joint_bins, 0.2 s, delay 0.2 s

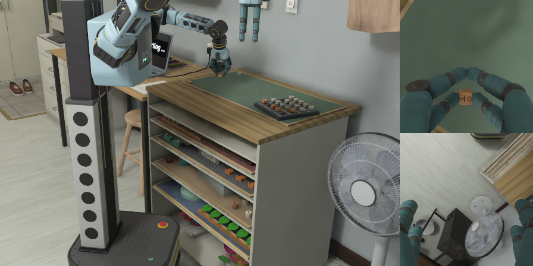R joints 145 31 -127 69 -47 104 118, 493 -240 397, 0 0 -100, 0 100 0, 112, tips 19 -66 131, 19 66 131, -19 66 131, -19 -66 131. L joints 78 100 -87 123 -113 86 13, 355 495 81, 6 33 -94, 98 -20 0, 0, tips 19 7 130, 19 -6 130, -19 -16 131, -19 15 131. Torso joints 643. Base. Camera 524 -1575 636, -12 91 -39, 99 13 1

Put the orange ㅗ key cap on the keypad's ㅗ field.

128 128 128 128 128 128 128 255 128 128 128 128 128 128 128 128 128 128 128 128 126 104 133 121 129 117 77 0 128 120 123 128 140 121 128 141 122 128 116 121 128 128 128 128
